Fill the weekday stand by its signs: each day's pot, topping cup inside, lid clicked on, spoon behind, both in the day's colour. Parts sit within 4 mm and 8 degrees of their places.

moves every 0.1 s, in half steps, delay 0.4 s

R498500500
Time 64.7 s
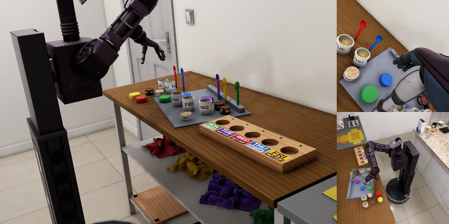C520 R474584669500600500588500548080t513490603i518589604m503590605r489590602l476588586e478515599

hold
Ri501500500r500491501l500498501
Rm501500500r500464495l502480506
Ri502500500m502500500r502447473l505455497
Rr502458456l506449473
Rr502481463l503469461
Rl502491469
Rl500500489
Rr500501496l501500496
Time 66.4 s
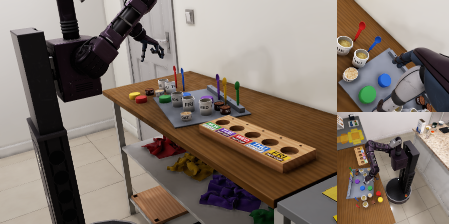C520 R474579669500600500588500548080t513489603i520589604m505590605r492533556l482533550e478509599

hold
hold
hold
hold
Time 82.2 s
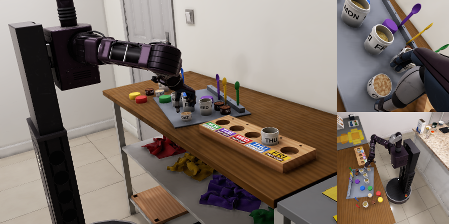C520 R508621597500600500571500571067t513499604i520579605m505579605r491534555l482533550e495554517

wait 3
R498508502t500506500i500495500m500495500
R498518502
R499522504t500506500m500495500
R499520504t500505500i500496500m500495500
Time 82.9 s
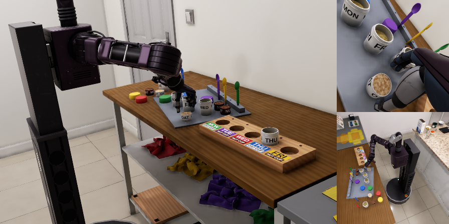C520 R508621597500600500571500571067t513499604i520579605m505579605r491534555l482533550e495554517

R499516504t499505500i500495500m500495500
R498514502t499505500m500495500
R498512500t500505500i500495500m500495500
R498510500t500505500i500495500m500495500
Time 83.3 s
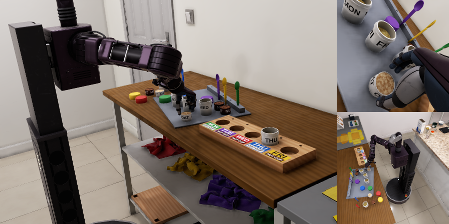C520 R508625597500600500571500571054t513506604i520574605m505573605r491534555l482533550e495556518

Rt500504500i500495500m500495500
R498502502t500504500i500495500m500495500
Rt500501500i500499500m500499500
Rt501507499i500498499m500498499r500500499l500500499
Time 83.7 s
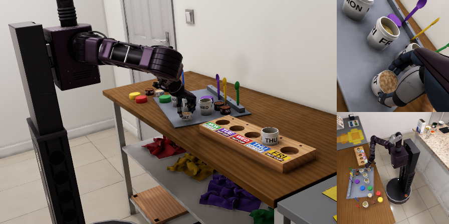C520 R508628597500600500571500571042t513512604i520567605m505566605r491534555l482533550e495557518

Rt501512498i499496499m500497499r500500497l501500498
Rt501512498i499495499m500495499
Rt501512498i499493499m500494499l501501498
R500500502m500493499r500500498l501500498
Rr500500498
Rm500494499r500500498l500500498
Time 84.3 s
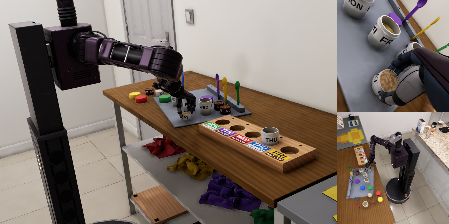C520 R508628597500600500571500571038t513514604i520565605m505565605r492534554l482533549e495558518

hold
R498490500r500500498l500500498
R500474500
R505452495
R512432484500502500500t500512499r500501498l500501499
R527426463500506500500
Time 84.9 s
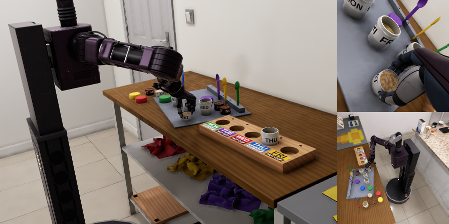C520 R508628597500600500571500571037t513514604i520565605m505564605r492534550l482533545e495557518

R544428444500512500500
R557440427500518500500
R562456420500522500500
R566470417500524500500
